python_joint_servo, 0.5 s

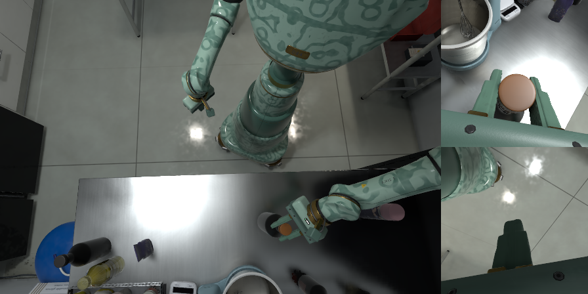R joints -13 0 1 87 25 -88 138, 246 -249 938, -1 -1 -100, 92 -40 0, 0. L joints 58 31 -105 65 24 -8 -120, 561 154 1082, 60 -43 -68, -58 -81 0, 32. Torso joints 682. Base. Camera 564 -33 1849, -21 -9 -97, -39 92 0
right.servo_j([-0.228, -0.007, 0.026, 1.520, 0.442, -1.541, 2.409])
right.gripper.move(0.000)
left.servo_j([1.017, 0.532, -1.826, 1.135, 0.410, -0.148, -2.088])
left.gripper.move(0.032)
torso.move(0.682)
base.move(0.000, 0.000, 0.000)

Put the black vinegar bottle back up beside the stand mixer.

right.gripper.move(0.002)
left.servo_j([1.021, 0.529, -1.832, 1.131, 0.415, -0.145, -2.086])
left.gripper.move(0.058)
